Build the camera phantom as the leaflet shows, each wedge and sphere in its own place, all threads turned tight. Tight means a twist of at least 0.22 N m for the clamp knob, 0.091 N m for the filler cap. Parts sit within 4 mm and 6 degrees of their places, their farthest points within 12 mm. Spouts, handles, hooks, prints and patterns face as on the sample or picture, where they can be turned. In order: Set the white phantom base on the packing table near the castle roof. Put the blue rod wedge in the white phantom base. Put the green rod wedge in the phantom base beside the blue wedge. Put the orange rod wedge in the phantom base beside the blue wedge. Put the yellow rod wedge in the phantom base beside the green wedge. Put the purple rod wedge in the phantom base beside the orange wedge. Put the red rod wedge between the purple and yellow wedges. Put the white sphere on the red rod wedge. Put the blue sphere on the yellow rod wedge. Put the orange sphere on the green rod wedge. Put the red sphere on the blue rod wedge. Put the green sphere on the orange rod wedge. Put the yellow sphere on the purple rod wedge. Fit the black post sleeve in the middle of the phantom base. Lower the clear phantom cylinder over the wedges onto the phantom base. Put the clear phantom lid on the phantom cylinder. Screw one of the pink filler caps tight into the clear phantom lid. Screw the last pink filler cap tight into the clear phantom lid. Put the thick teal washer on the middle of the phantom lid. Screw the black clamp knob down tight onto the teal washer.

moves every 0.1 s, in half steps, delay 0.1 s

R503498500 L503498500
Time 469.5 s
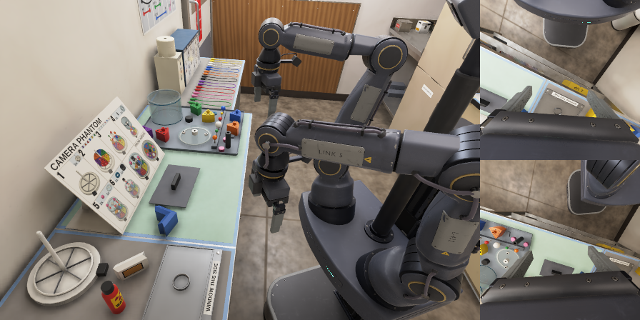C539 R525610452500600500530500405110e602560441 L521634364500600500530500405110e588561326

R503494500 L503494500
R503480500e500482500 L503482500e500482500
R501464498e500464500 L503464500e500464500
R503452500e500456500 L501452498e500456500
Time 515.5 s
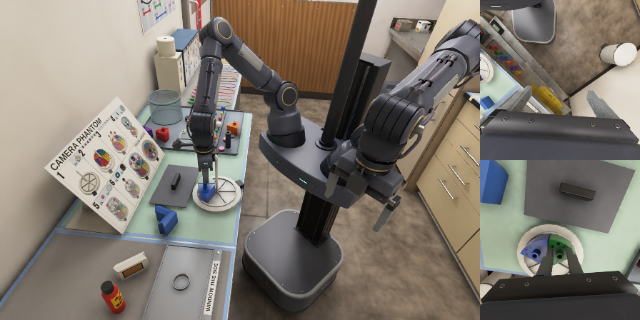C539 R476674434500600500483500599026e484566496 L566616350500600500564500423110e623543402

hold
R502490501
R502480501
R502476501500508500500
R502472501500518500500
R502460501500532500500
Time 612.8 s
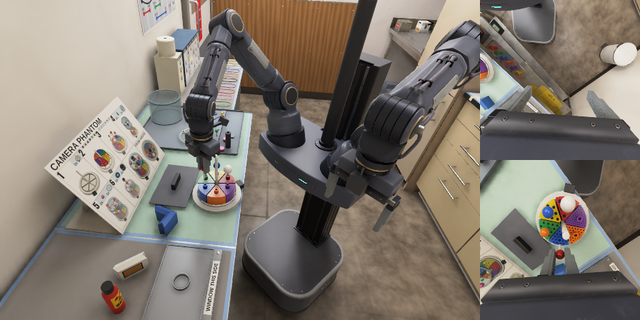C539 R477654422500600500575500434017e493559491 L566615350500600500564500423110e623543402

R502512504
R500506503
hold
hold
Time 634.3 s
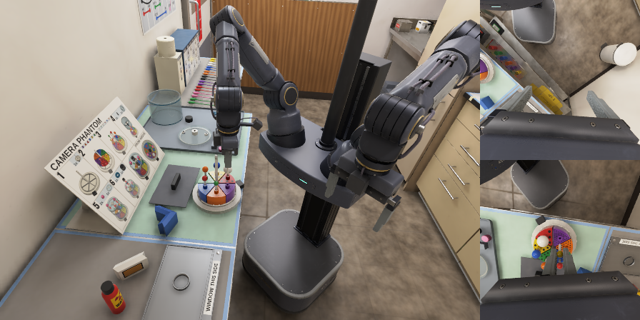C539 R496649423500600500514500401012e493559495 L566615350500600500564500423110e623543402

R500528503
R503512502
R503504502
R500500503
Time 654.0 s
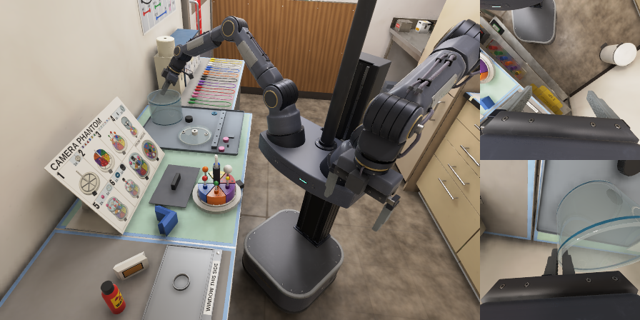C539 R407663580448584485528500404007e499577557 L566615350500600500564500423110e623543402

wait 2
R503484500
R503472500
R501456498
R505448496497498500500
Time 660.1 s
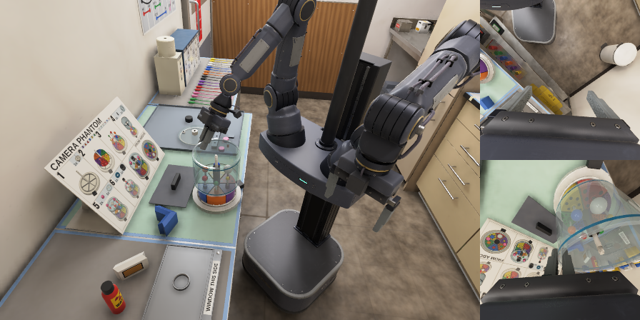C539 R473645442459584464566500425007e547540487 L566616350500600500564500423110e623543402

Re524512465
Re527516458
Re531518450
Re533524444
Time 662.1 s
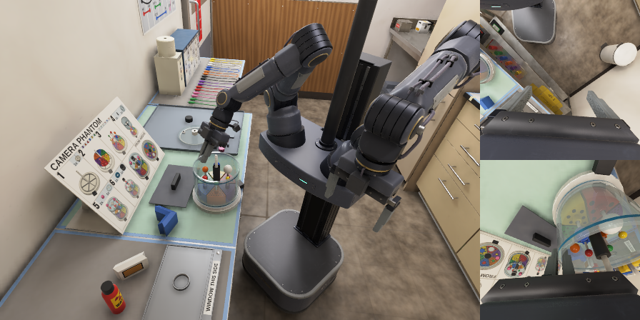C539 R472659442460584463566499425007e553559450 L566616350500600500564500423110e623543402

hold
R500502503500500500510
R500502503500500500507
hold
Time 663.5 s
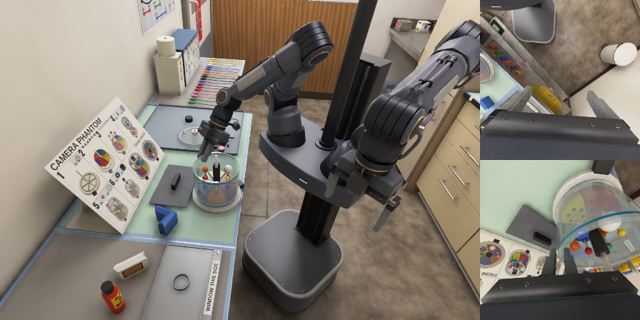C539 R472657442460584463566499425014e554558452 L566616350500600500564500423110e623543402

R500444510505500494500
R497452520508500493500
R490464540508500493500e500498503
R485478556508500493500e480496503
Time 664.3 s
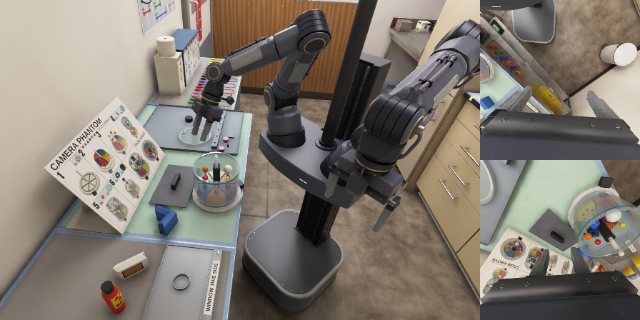C539 R468643458469591471566499425042e553551460 L566616350500600500564500423110e623543402

R497498513
R501498506
hold
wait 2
R502496501
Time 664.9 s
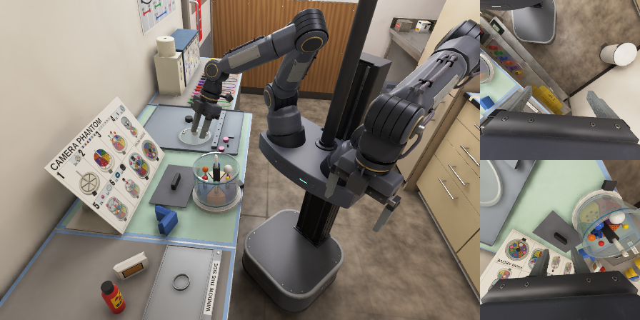C539 R468643459470591473566500425042e552551460 L566616350500600500564500423110e623543402

R500490500497500500500
R500480500496498499500
R502468501493496500500e506484532
R502458504493496500500e508476546
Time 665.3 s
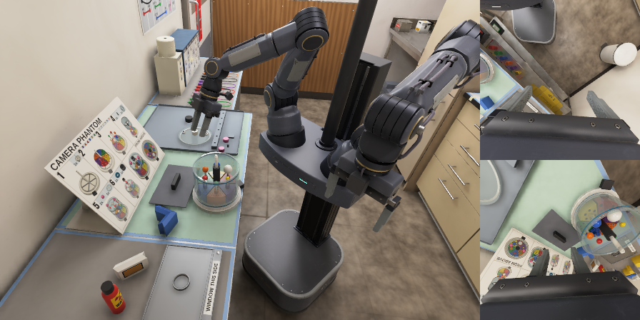C539 R468640459470591471567498426042e553551461 L566616350500600500564500423110e623543402

R502452507491496498500e507472553
R501446511490496497500e506470565
R501446518491494496500e503472575
R502446527492494494500e498472584
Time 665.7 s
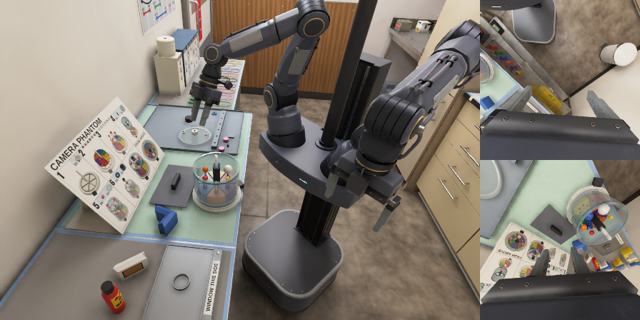C539 R468629460473589463570492429042e555545473 L566616350500600500564500423110e623543402

R500452536490496493500e491474591
R499460547491498488500e482478599
R497472556494498485500e471484604
R493486562498498483500e461492604
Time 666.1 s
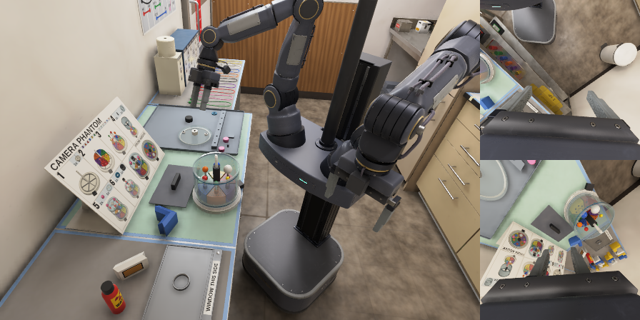C539 R468619470482588457571481432042e552539499 L566616350500600500564500423110e623543402

R490504568500498480500e449500599
R488520571503498477500e438508594
R486538575508498473500e426514587
R486556575515498471500e416522577
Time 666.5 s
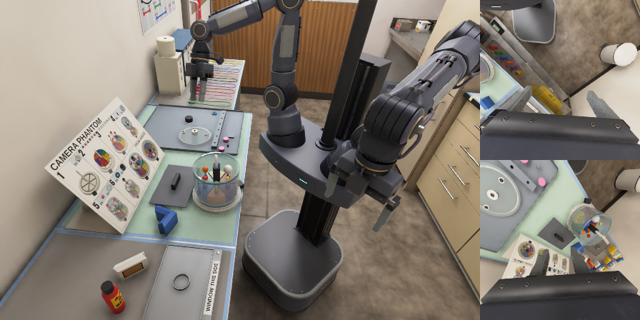C539 R466621484495590457568471432042e543539515 L566616350500600500564500423110e623543402

R488568571520498470500
R489578567525498471500e406536547
R490584566528496471500e404540533
R494586561532494472500e403544514
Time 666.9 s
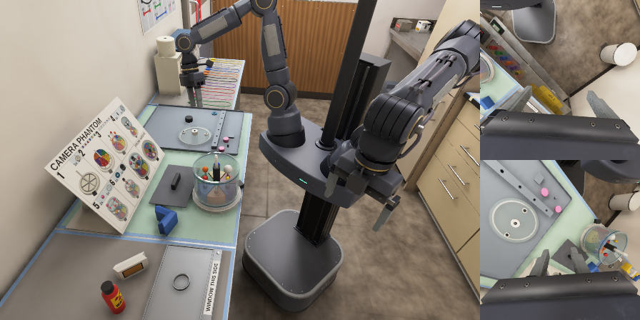C539 R463637499518594472562467429042e523546529 L566615350500600500564500423110e623543402

R495586559538492474500e405546503
R494580554541490476500e410546489
R494572551540488480500e419546478
R495562546541488483500e429544471
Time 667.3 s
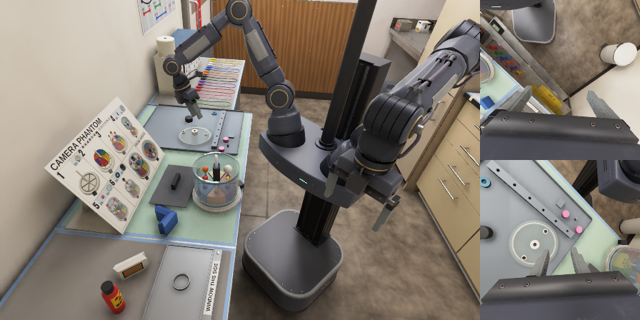C539 R461658513540592504561477424042e498558529 L566616350500600500564500423110e623543402

R494550541538488486500e439540468
R492542537536488490500e447538464
R488532531533488493500e457534464
R489524524528488496500e464528468
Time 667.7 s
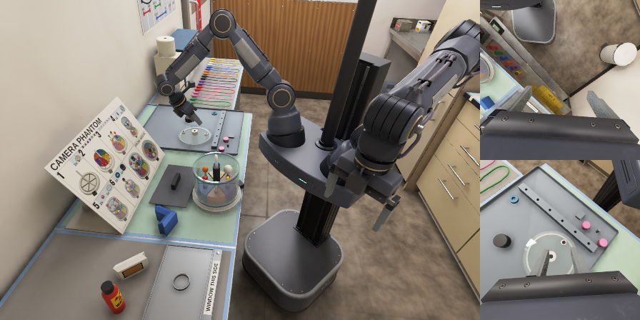C539 R459667520546584528565489425042e489565524 L566616350500600500564500423110e623543402

R493518520522490497500e473522472
R493512515517492498500
R496506509510496500500
R499500504504498501500
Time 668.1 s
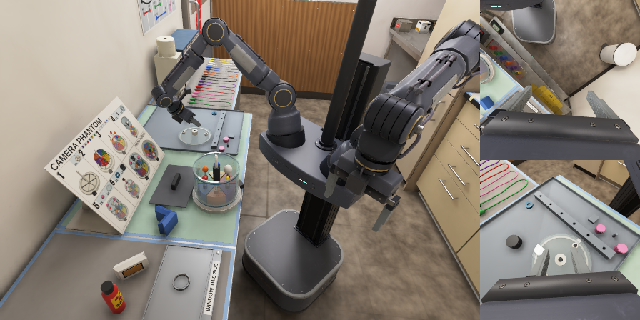C539 R457671524546577544570499429042e482570518 L566616350500600500564500423110e623543402

hold
R503498500
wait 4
R503500500
hold
hold
R503498500
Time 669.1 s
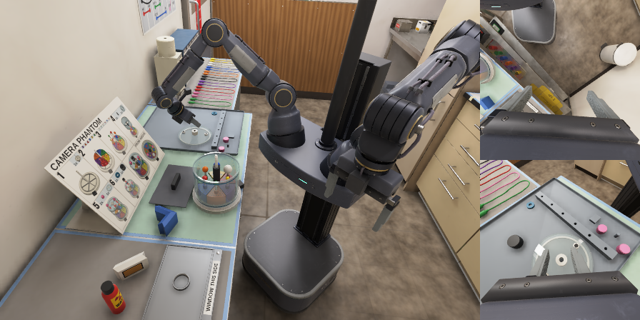C539 R457671524545577545570500429042e482570518 L566615350500600500564500423110e623543402

hold
R503500500500500500497
R502508501
R502520501
R503536500
R503546500
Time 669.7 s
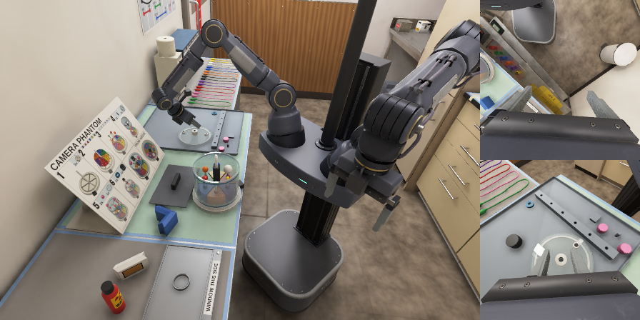C539 R457673524546577545570500429039e481572517 L566615350500600500564500423110e623543402

R502538501
R502528501500500500500
R503514500
hold
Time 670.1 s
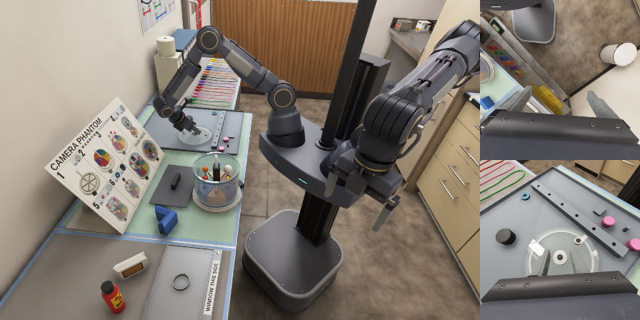C539 R457682524546576545570500429039e477577516 L566615350500600500564500423110e623543402

hold
R500498500500500500461
hold
hold
hold
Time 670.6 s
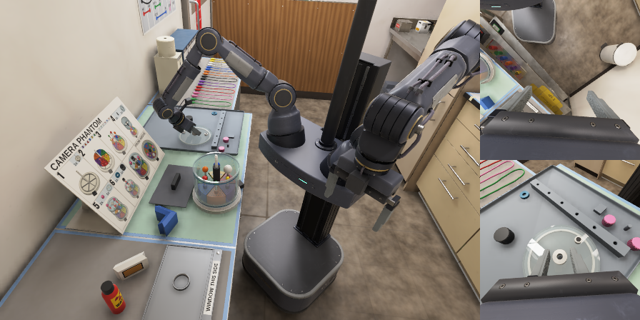C539 R457682524546576545570500429039e477577516 L566615350500600500564500423110e623543402

hold
hold
hold
hold
R503488500
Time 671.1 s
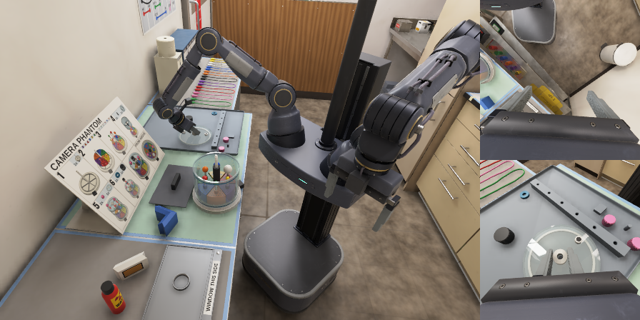C539 R457682524546576545570500429028e477577516 L566615350500600500564500423110e623543402

R503474500
R503454500499504502500
R502436497499508502500
R505434486498512503500
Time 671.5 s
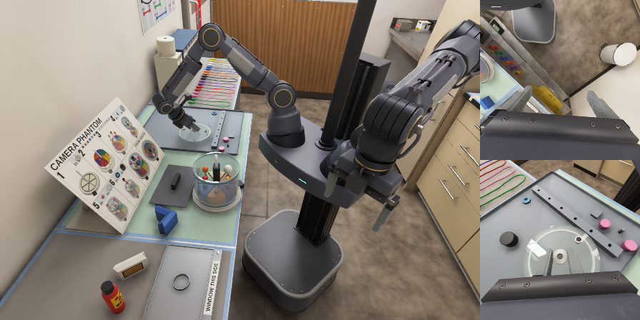C539 R457674524547577543568500427028e481572517 L566615350500600500564500423110e623543402

R509440472499516504500
R517448448499518504500
R523456424498520503500
R528454408498524503500
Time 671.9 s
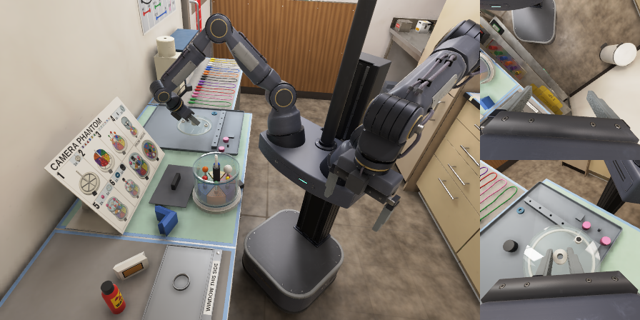C539 R459664515549579537560501420028e485567517 L566615350500600500564500423110e623543402

R529452399498526503500
R531452398499524502500
R530450395497526500500
R530450395497526500500
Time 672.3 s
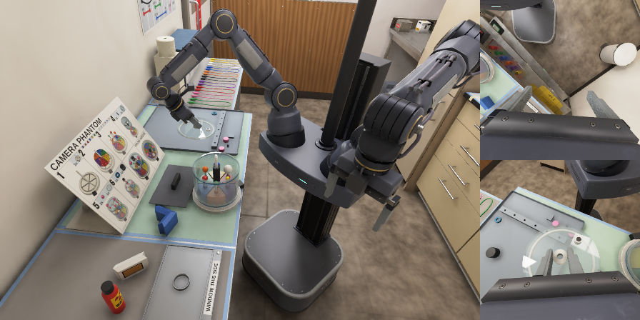C539 R465654493553580527544501410028e488562512 L566615350500600500564500423110e623543402

R530450395497526500500
R531450398498526499500e503496480
R529450396498526499500
R529450396500526497500
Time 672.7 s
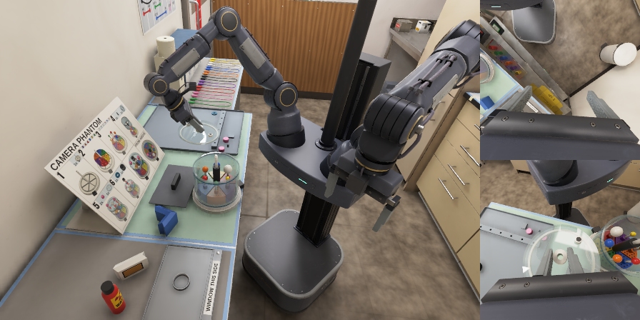C539 R472642467558581513523500403028e491560506 L566615350500600500564500423110e623543402

R530450395500526497500
R529450399500526497500
R529450399501526496500
R525456411499522494500
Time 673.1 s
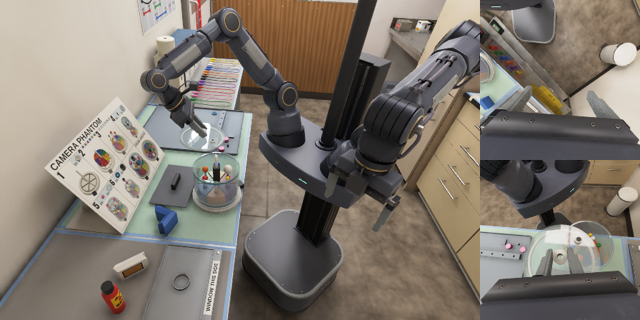C539 R477632447561579503505500400028e491559500 L566616350500600500564500423110e623543402

R522464426499518494500
R517476448500514497500
R512490464500512497500
R506514482500510497500
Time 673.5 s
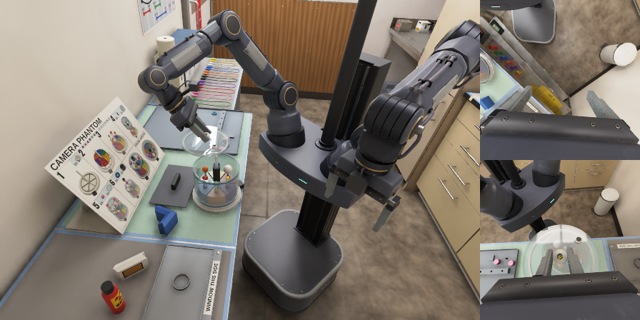C539 R481626431563577495492500400028e491560493 L566616350500600500564500423110e623543402

R502532494500508497500
R502532501
R502522501500502500500
R502512501
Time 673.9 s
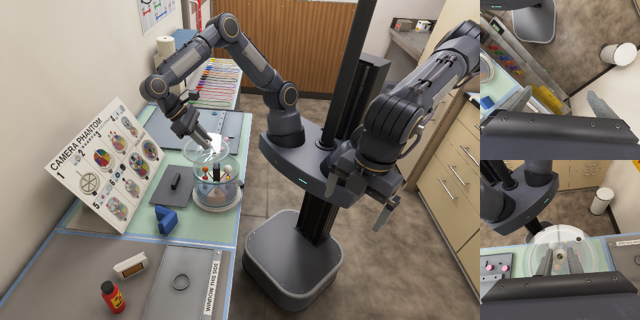C539 R481633430564576492488500401028e490562492 L566616350500600500564500423110e623543402

R500504503
hold
hold
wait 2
R510500500
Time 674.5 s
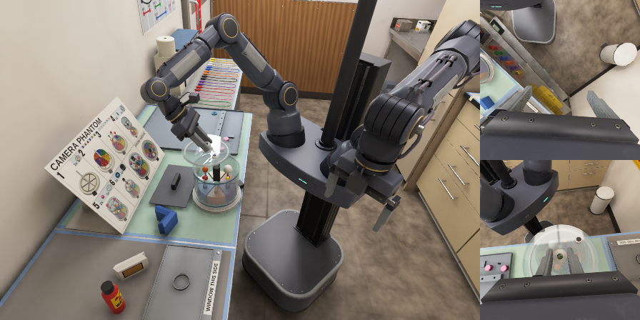C539 R481633430564576492488500401028e490562492 L566616350500600500564500423110e623543402

R518504499
R530510498
R537514498
R531514499
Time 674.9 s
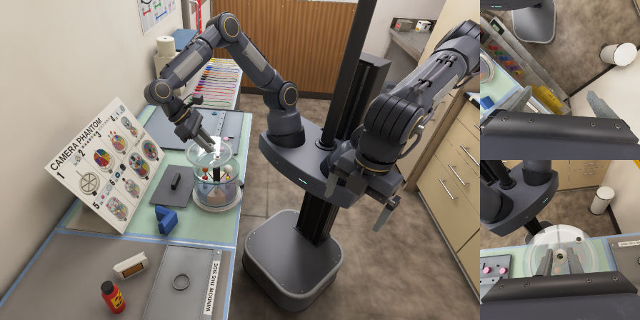C539 R486636429564576492488500401028e491561493 L566616350500600500564500423110e623543402

R518514499
R507514500
R502512501
hold
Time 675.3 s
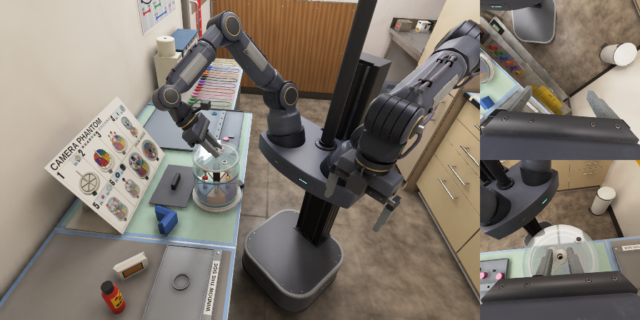C539 R489639428564576492488500401028e491561492 L566616350500600500564500423110e623543402

R500500503
hold
hold
R502504501
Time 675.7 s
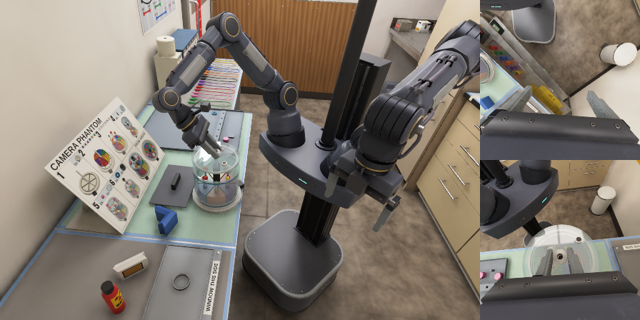C539 R489640429564576492487500401028e491561492 L566616350500600500564500423110e623543402

R502512501
R502522501
R502530501
R500528503
